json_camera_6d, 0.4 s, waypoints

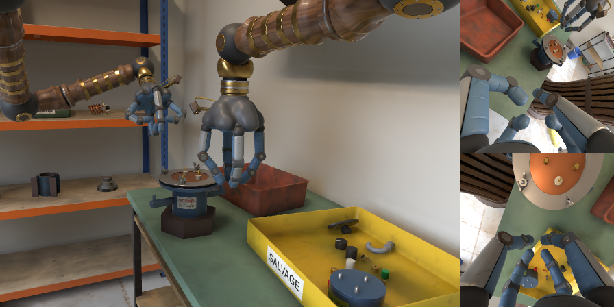R 3 51 799, -3 98 22, 98 -1 18, 28, tips 0 -24 179, 23 0 179, 0 24 179, -24 0 178. L -221 -81 1148, 32 79 -52, 32 -61 -73, 14, tips 0 0 178, 34 0 132, 0 -34 132, -34 0 132. Base. Camera 401, 4 -97 -22
{"right": {"position": [0.003, 0.051, 0.799], "rotation": [-0.176, -0.218, 0.960, 0.984, -0.007, 0.179], "gripper": 0.028, "thumb": [0.000, -0.024, 0.179], "index": [0.023, 0.000, 0.179], "middle": [0.000, 0.024, 0.179], "ring": [-0.024, 0.000, 0.178]}, "left": {"position": [-0.221, -0.081, 1.148], "rotation": [0.890, -0.071, 0.451, 0.321, -0.606, -0.728], "gripper": 0.014, "thumb": [0.000, 0.000, 0.178], "index": [0.034, 0.000, 0.132], "middle": [0.000, -0.034, 0.132], "ring": [-0.034, 0.000, 0.132]}, "base": [0.000, 0.000, 0.000]}

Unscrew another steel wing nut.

{"right": {"position": [-0.116, 0.001, 0.847], "rotation": [0.252, -0.201, 0.947, 0.967, 0.088, -0.239], "gripper": 0.028, "thumb": [0.000, -0.024, 0.179], "index": [0.023, 0.000, 0.179], "middle": [0.000, 0.024, 0.179], "ring": [-0.023, 0.000, 0.178]}, "left": {"position": [-0.221, -0.081, 1.148], "rotation": [0.890, -0.071, 0.451, 0.320, -0.606, -0.728], "gripper": 0.014, "thumb": [0.000, -0.001, 0.178], "index": [0.034, 0.000, 0.132], "middle": [0.000, -0.034, 0.132], "ring": [-0.034, 0.000, 0.133]}, "base": [0.000, 0.000, 0.000]}
